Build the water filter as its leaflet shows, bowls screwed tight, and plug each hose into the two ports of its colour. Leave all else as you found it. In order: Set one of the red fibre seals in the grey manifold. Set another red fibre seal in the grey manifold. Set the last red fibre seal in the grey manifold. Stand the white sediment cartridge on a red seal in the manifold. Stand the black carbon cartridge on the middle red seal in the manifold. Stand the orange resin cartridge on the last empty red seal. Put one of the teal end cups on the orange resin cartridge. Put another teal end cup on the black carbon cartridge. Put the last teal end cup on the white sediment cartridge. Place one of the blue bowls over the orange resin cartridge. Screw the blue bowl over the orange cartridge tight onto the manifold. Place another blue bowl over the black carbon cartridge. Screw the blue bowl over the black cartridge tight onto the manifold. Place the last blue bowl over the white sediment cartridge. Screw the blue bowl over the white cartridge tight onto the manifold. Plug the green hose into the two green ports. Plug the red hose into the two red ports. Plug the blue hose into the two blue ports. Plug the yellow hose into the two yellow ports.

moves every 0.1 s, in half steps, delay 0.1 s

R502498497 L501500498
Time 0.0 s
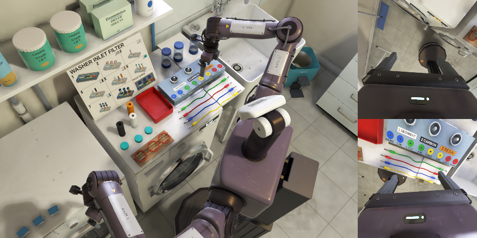C559 R547772491500600500541500591110e612681458 L449771314500600499541500591110e496680259

R502494497 L501494498
R501480498e495482501 L502480497e498482503
R503464499e495466502 L502464497e498466503
R504452498e496458500 L504454498e498458503
R502452497e496458500 L504454498e500458504
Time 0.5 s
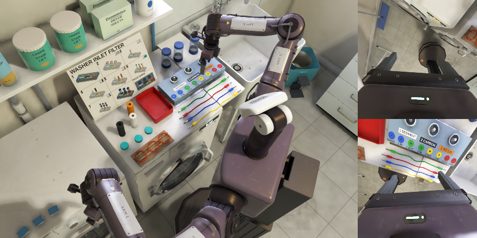C559 R547766491500600500541500591110e612678458 L449765314500600499541500591110e497676259

R501454498e495458501 L501456498e497458505
R501456498e495458501 L501458498e497458505
R501462498e495460501 L501462498e495460504
R503462499e496462502 L501462498e496462502
R504468498e495464504 L501468498e494464503
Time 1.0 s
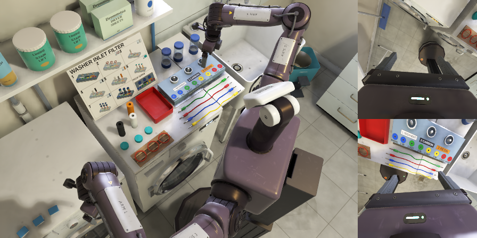C559 R547754491500600500541500591110e612666458 L449753314500600499541501591110e497664259

R502482497e494476506 L502482497e494474503
hold
hold
hold
hold
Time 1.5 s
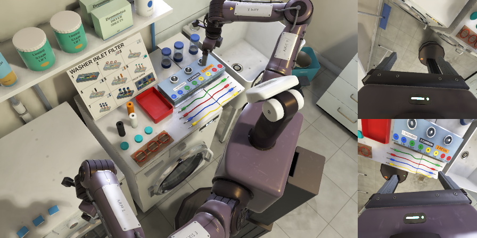C559 R547751491500600500541500591110e612661458 L449750314500600499541500591110e496659259

hold
B503498493
B511493478
B520486460
L499500511 B526481447
B528480443
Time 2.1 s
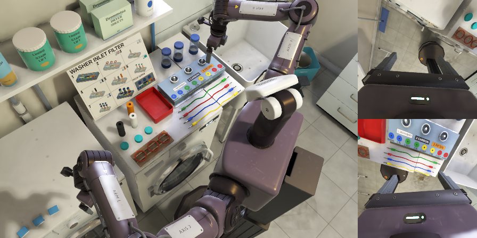C559 R554750496500600501547499588110e616661461 L445750325500600500546500589110e488659269

B525482449
B519486461
B510493479
hold
hold
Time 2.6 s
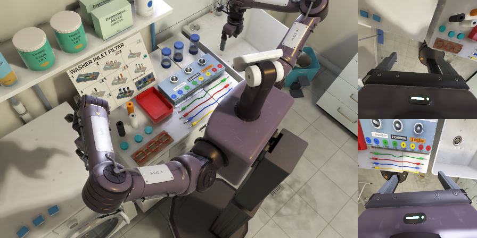C559 R574752515500600499561501579110e630661466 L438750365500600499561501579110e471659298

hold
hold
hold
hold
hold
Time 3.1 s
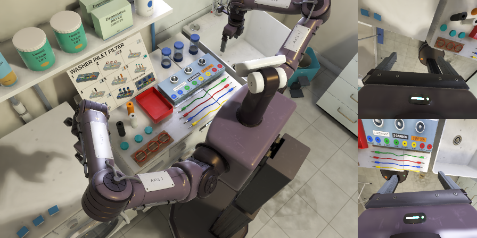C559 R573751512500600500561500580110e629661466 L437750362500600499560500580110e471659298

hold
hold
hold
R501500498
R500504500
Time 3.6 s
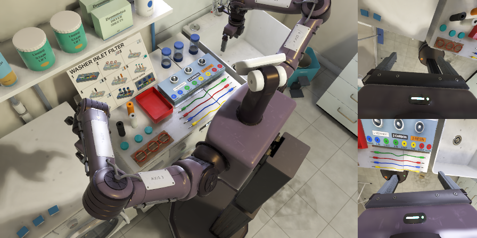C559 R573751512500600500561500580110e629661466 L438750362500600500560500580110e471659298

R503510497497502503500
R506514493496504505500
R507520490494504507500e516526509
R506528485493506508500e519536512
R503536482491506510500e521542513
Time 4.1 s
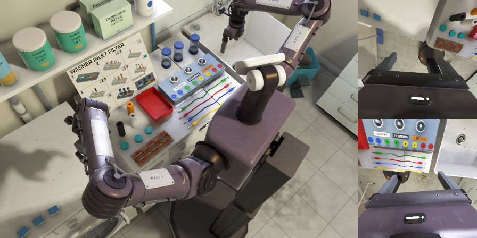C559 R574755512497600497562505578110e632664467 L438750363500600499560500580110e471659298

R496542478488504511500e521548514
R490548472488504513500e520558516
R481554465486504513500e520566518
R471558456485502514500e513570519
R457560448483498514500e506578523
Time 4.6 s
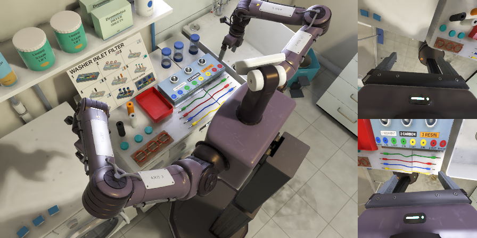C559 R571768506485598486564520574110e638679470 L438750363500600499560500580110e471659298

R445558438483494516500e497590524
R434558428481492515500e488592526
R419552420483488516500
R412546409483484514500
R404536401483478514500e445588530
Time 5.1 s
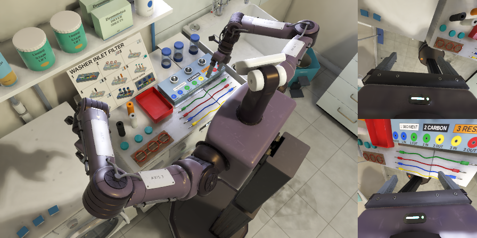C559 R555784488473591468555542572110e637701476 L438750363500600499560501580110e471659298

R400528393486474512500e431578528
R393516383490468514500e414570529
R400510379492466512500e407558525
R411500380497464512500e400544520
R421494379502462509500e393530516
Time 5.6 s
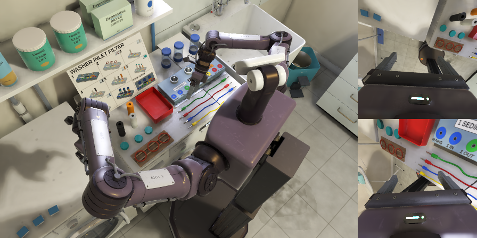C559 R527791459474583450530556577110e618721484 L438750363500600499560501580110e471659298

R433492382506460508500e384516511
R445490390510458509500e386504506
R459490398514458508500e385490499
R471492408517460507500e390480492
R480496421521462506500e394474485
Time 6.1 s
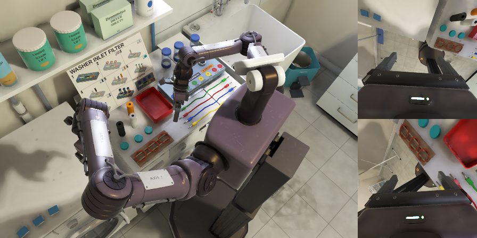C559 R508790428488585449493551586110e587724486 L437750362500600499560501580110e471659298

R488500434524462505500e399466481
R496502449525464505500e407456477
R501504463525468505500e420452474
R503506476526470504500e427452470
R504508487526472504500e433456466
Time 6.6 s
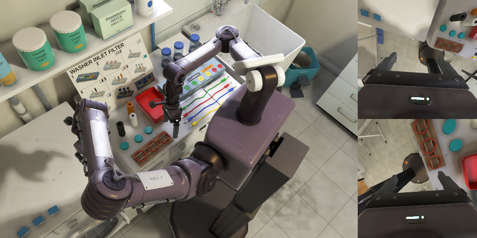C559 R505790411499594467460530587110e561714481 L437750362500600499560500580110e471659298

R504508495526476504500e443458466
R504506501524478505500e452456471
R505506506520482504500
R502502507518486503500e469470472
R503502509516488503500
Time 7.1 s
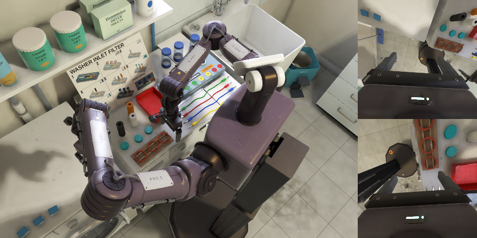C559 R505793410501599490440509580110e547703473 L437750362500600500560500580110e471659298

R502502507512490501500e480476482
R503502505508494500500
hold
hold
hold
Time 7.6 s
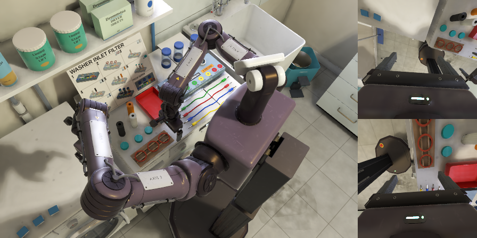C559 R505793411500600500435500576110e542697468 L437750362500600499560500580110e471659298

hold
hold
R506498500
hold
hold
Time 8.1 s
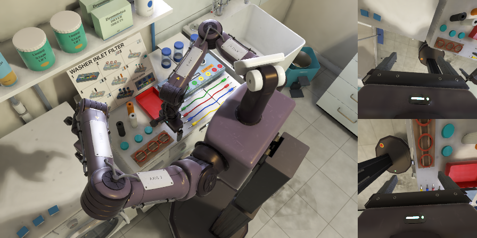C559 R505793411500600500435500576110e542697469 L437750362500600500560500580110e471659298

R487516515500500500466 L490498478
R471536527 L476498455
R465560525499500502500 L471500450
R470576523 L475498457
R483570516 L488498476
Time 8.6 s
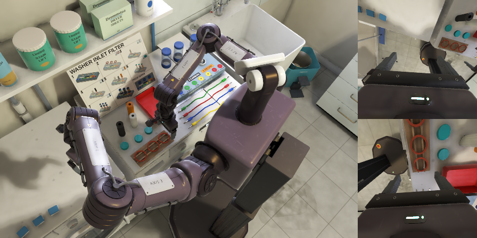C559 R499803416500600500435500576084e541702468 L432750353500600500560500580110e472661294

R496550507
R503526503e492508491
Re493496494
hold
hold
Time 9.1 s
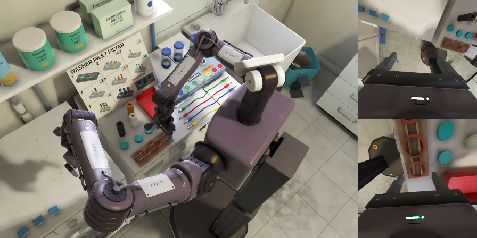C559 R497813418500600500435500576076e540707466 L431750352500600499560500580110e473661292

hold
hold
L506496502
hold
hold
